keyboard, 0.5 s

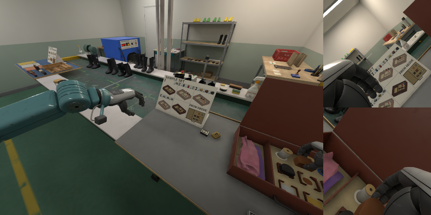R 598 449 225, 2 100 5, 52 -5 85, 42, tips 15 19 124, 21 75 125, 4 77 125. L -108 287 372, 28 91 31, -62 42 -66, 41, tips 15 -19 124, 21 -75 125, 4 -75 125. Base. Head 0 37. Camera 591, 0 60 80, 100 0 0

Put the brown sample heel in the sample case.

R> d37 f17 s27 e2 x15
